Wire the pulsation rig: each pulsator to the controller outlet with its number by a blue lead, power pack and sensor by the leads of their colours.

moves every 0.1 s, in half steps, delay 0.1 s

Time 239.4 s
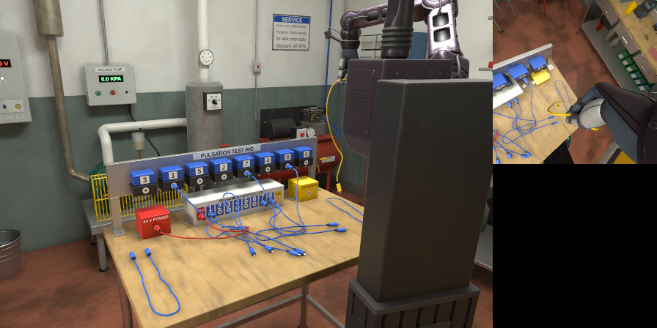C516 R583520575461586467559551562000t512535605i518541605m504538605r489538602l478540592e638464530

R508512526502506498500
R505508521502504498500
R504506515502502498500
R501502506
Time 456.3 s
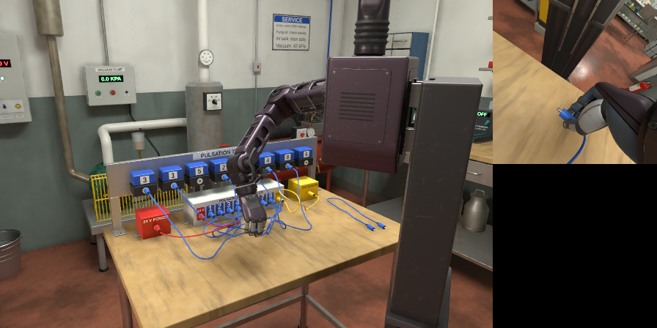C516 R504618488491594532557532424008t514526605i518548607m503547606r489541602l477541591e524530531

R478478479510456507500
R485486486506472505500
R493492493502486503500
R499498496501494502500
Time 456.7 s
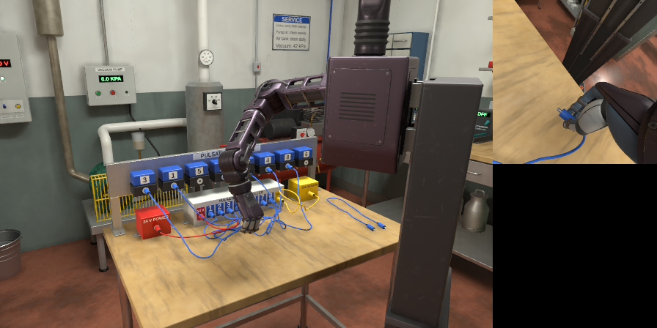C516 R500615485480592534571538440008t514526605i518548607m503547606r489541602l477541591e519527526

R500500497
hold
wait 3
R502500496
hold
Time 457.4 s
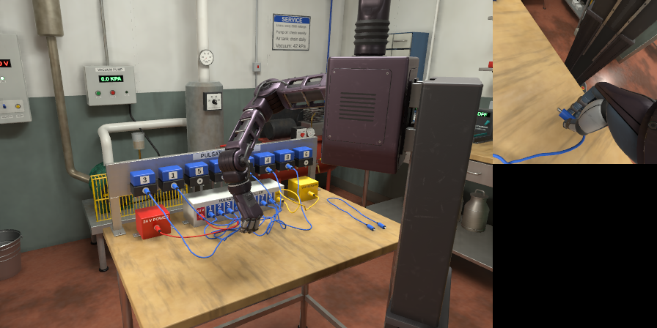C516 R500615485479592534572538441008t514526605i518548607m503547606r489541602l477541591e518527526

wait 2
B502500497
B507500487
B515499472
R498500501 B524499457
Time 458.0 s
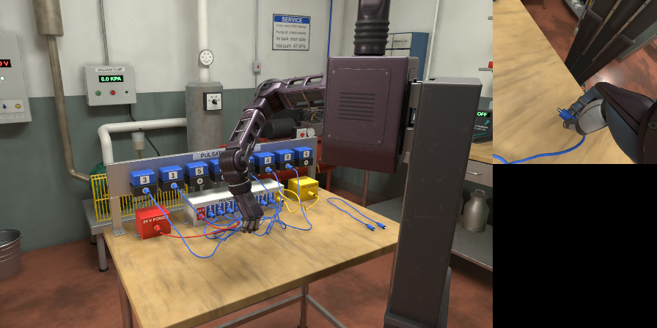C516 R500615487480592534570538440008t514526605i518548607m503547606r489541602l477541591e520527530

B531498446
B536497436
B539496429
B541497426
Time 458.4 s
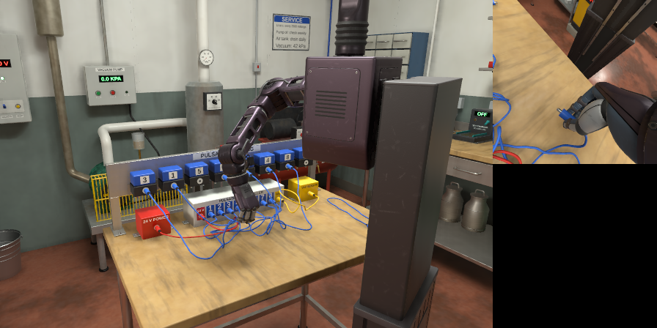C516 R499615507486592537559538429008t514526605i518548607m503547606r489541602l477541591e526527546

B541497426
B539497428
B535497435
B530497445
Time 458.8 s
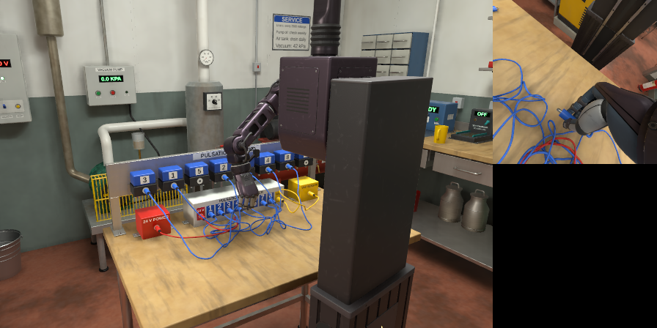C516 R503615531494592539543538418008t514526605i518548607m503547606r489541602l477541591e538527564

B524498457
B517499470
R500498496500500500500 B508500485
R498498495
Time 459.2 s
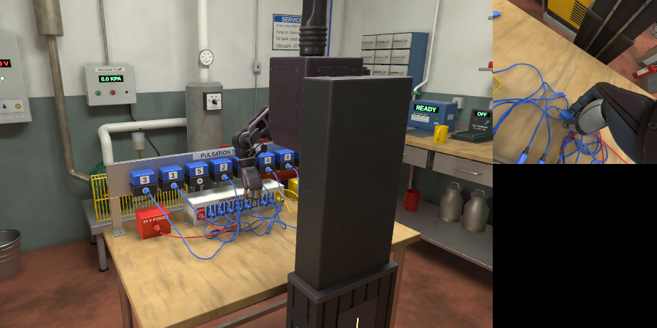C516 R508615544499592539533538413008t514526605i518548607m503547606r489541602l477541591e544527571

hold
hold
hold
hold
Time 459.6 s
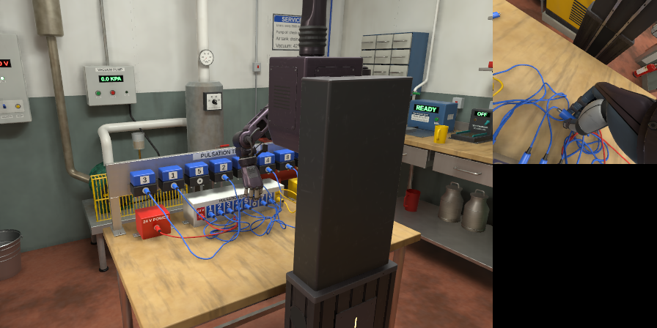C516 R508615543498592539533538413008t514526605i518548607m503547606r489541602l477541591e544527570

hold
hold
hold
R497498497500496500500
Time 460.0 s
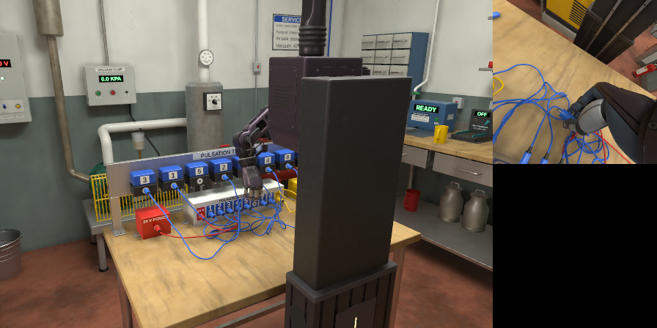C516 R507615544498592539533538413008t514526605i518548607m503547606r489541602l477541591e544527570

R493498497500490500500
R483496495500478500500e494514495
R472492494500464500500e484518491
R464490493500448500500e465506485
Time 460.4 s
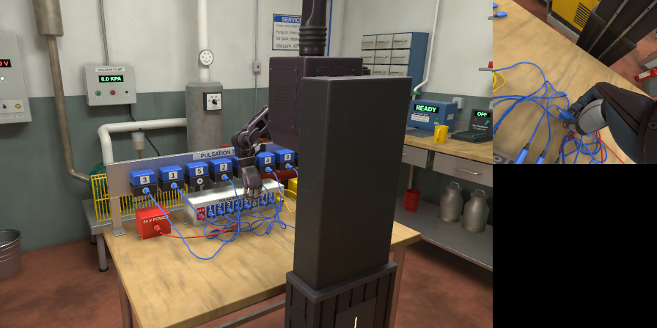C516 R505614543494592538543537418008t514526605i518548607m503547606r489541602l477541591e542529569

R456488491500434500500
R449486491502428501500
R447486492502426501500
R446486493501424498500
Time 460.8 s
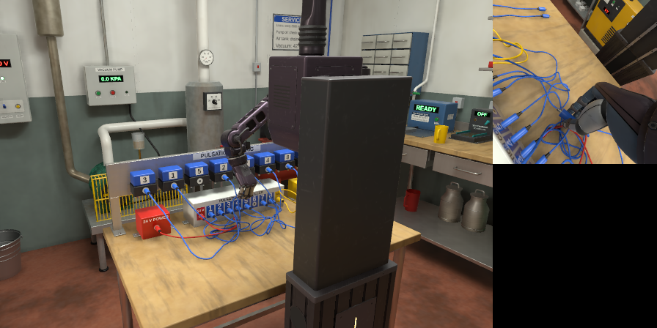C516 R495612542477592532576538447008t514526605i518548607m503547606r489541602l477541591e532527565

R446486493501424498500
R447486492500424500500e471504481
R447486492499424502500e483526484
R448486494500428500500e483522484
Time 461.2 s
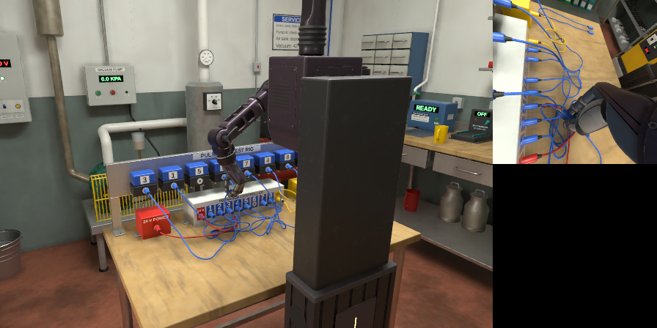C516 R482609540463592512593537501008t514526605i518548607m503547606r489541602l477541591e525528560

R448488499502432501500
R452492505502442501500
R458492512500454500500e487500490
R469496517500472500500
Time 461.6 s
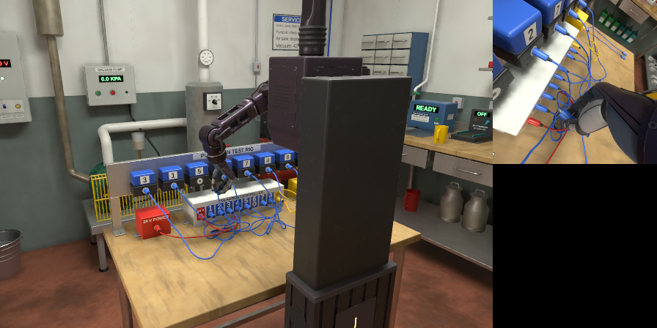C516 R472607540462592497585537537008t514526605i518548607m503547606r489541602l477541591e521529557

R480500520499486502500
R489500515
R495500506
R497500501
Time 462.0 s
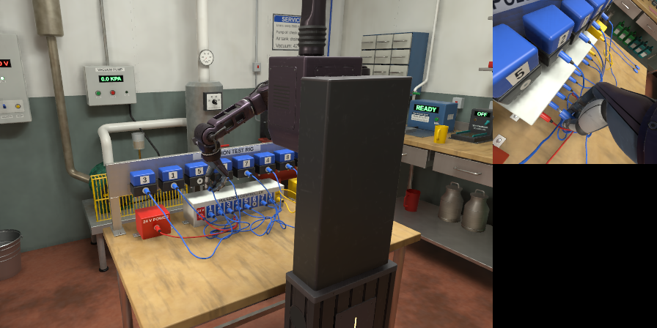C516 R469607544462592493581537545008t514526605i518548607m503547606r489541602l477541591e521529557

hold
R501500498
hold
hold
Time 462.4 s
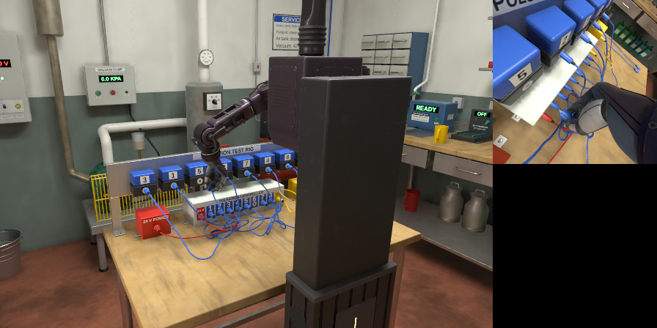C516 R468607544462592493581537545008t514526605i518548607m503547606r489541602l477541591e521529557

hold
R498498504
R494498513502498501500
R487498525504494502500e504508502
R482500536505492502500e506516501
